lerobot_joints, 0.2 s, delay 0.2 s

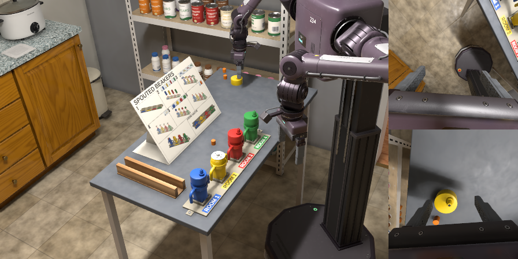R joints 56 108 -110 96 -37 5 -74, 164 -601 76, 0 0 -100, 46 89 0, 84. L joints 144 75 -142 132 -82 10 142, 341 307 300, 0 0 -100, 0 -100 0, 110. Torso joints 891. Base. Camera 863 1314 1183, -18 -80 -58, -96 28 -8
{"right_j1.pos": 56.3, "right_j2.pos": 108.0, "right_j3.pos": -110.1, "right_j4.pos": 96.0, "right_j5.pos": -36.9, "right_j6.pos": 5.0, "right_j7.pos": -74.0, "right_grip.pos": 76, "left_j1.pos": 144.2, "left_j2.pos": 74.7, "left_j3.pos": -142.3, "left_j4.pos": 132.4, "left_j5.pos": -82.3, "left_j6.pos": 9.8, "left_j7.pos": 142.2, "left_grip.pos": 100, "t1.pos": 890.9, "forward.pos": 0.0, "left.pos": 0.0, "turn_left.pos": 0.0}

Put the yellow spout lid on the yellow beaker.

{"right_j1.pos": 56.3, "right_j2.pos": 108.5, "right_j3.pos": -109.9, "right_j4.pos": 96.9, "right_j5.pos": -37.0, "right_j6.pos": 4.3, "right_j7.pos": -73.9, "right_grip.pos": 76, "left_j1.pos": 144.5, "left_j2.pos": 75.6, "left_j3.pos": -142.6, "left_j4.pos": 132.1, "left_j5.pos": -82.8, "left_j6.pos": 9.5, "left_j7.pos": 141.3, "left_grip.pos": 100, "t1.pos": 890.9, "forward.pos": -1.7, "left.pos": -36.5, "turn_left.pos": 1.4}
